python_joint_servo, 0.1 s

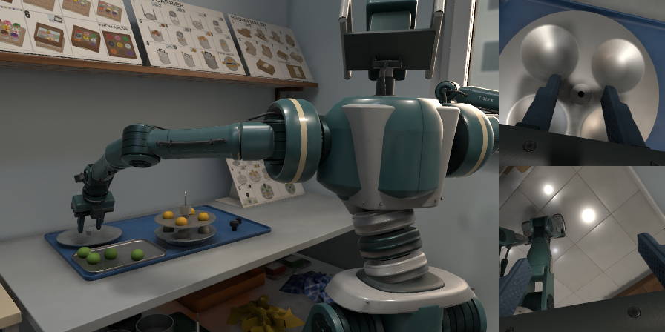R joints 44 103 -20 129 -67 102 -145, 269 -382 271, 0 0 -100, 0 -100 0, 110. L joints 84 71 -110 52 -76 38 3, 514 681 43, 46 20 -87, 41 -91 0, 43. Torso joints 393. Base. Camera -722 510 419, 95 -26 -15, -26 -97 2
right.servo_j([0.765, 1.802, -0.353, 2.256, -1.165, 1.783, -2.538])
right.gripper.move(0.110)
left.servo_j([1.464, 1.246, -1.926, 0.910, -1.330, 0.671, 0.052])
left.gripper.move(0.043)
torso.move(0.393)
base.move(0.000, 0.000, 0.000)

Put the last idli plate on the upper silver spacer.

right.servo_j([0.766, 1.804, -0.355, 2.257, -1.165, 1.782, -2.539])
left.servo_j([1.436, 1.235, -1.923, 0.895, -1.311, 0.651, 0.041])
left.gripper.move(0.003)
